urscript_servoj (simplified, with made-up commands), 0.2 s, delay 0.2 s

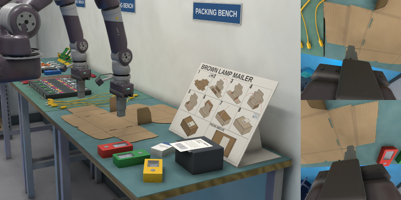R joints -4 47 29 89 6 15 -2, 441 -157 87, -1 3 -100, -1 -100 -3, 0. L joints 1 46 31 88 6 15 -7, 442 188 88, 0 -3 -100, 0 -100 3, 0. Torso joints 830. Base. Camera -365 -1502 546, 56 79 -25, 82 -57 0
right: servoj([-0.0657, 0.8224, 0.5135, 1.5491, 0.1113, 0.2625, -0.0360])
right: rq_move(255)
left: servoj([0.0140, 0.8008, 0.5480, 1.5325, 0.1036, 0.2615, -0.1145])
left: rq_move(255)
set_torso([0.830])
set_base([0.000, 0.000, 0.0000])

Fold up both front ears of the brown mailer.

right: servoj([0.0085, 0.7356, 0.8718, 1.4702, 0.4144, 0.0776, -0.4162])
left: servoj([0.1025, 0.7546, 0.8343, 1.4881, 0.3655, 0.0793, -0.4676])
set_base([0.000, 0.000, -0.0001])
